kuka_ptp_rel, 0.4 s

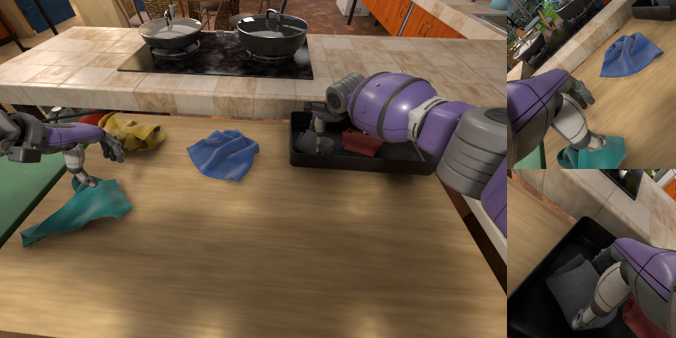R joints 103 23 -93 46 -110 49 -145, 703 -197 836, -13 1 -99, 99 -6 -13, 90, tips 15 -6 124, 21 99 126, 4 99 125, -13 100 122. L joints 130 83 -112 118 72 -47 26, 476 313 952, 0 0 -100, -96 29 0, 56, tips 15 -11 124, 21 -82 125, 3 -83 125, -12 -83 121. Torso joints 426. Base. Head 0 49. Camera 167 0 1305, 66 0 -75, 0 -100 0

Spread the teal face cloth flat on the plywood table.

R: PTP_REL {A1 2.28, A2 2.73, A3 -0.57, A4 5.98, A5 -2.06, A6 1.57, A7 3.72}
R: GRIP(90.2)
L: GRIP(56.0)
